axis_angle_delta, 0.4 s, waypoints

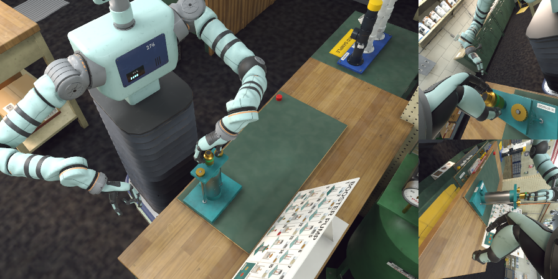R 398 -307 164, 55 -15 -82, 27 96 1, 32, tips 13 8 105, 13 70 106, 5 37 62. L 469 -44 266, -1 2 -100, 37 93 1, 32, tips 12 -17 104, 18 -63 106, 3 -61 106. Base. Camera 949 -385 1144, -48 35 -80, 64 76 -5

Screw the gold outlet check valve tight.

right position: 0.0 -0.1 0.0; gripper: 3.2; thumb: 0.0 0.0 0.0; index: 0.0 0.0 0.0; middle: 0.0 0.0 0.0
left position: -0.1 -0.1 0.0; rotation: 0.00 -0.01 1.00 45.9; gripper: 3.6; thumb: 0.0 0.2 0.0; index: 0.0 -0.1 0.0; middle: 0.0 -0.3 0.0
base: 0.0 0.0 0.0
